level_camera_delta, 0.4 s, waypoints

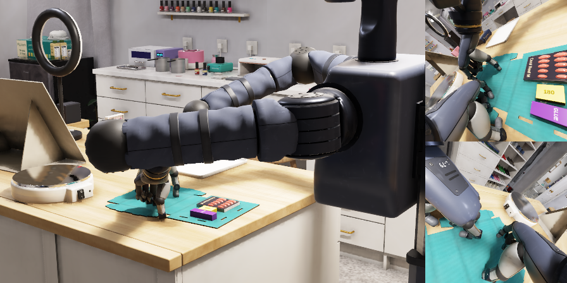R -147 521 1667, 0 100 0, -100 0 -2, 53, tips 15 0 125, 15 92 126, 6 44 74, -10 40 66, -21 39 60. L -132 540 1555, -2 100 5, 21 6 -98, 27, tips 16 -18 106, 16 -76 107, 6 -44 74, -10 -40 66, -22 -39 60. Base. Camera 538, 0 23 97, 100 2 0

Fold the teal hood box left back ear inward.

R502521500500499497485t500509501i500493501m500500497r500500498l500500498 L487506507500500499501t500500500i500500500m500500500r500500500l500499500 B500500501
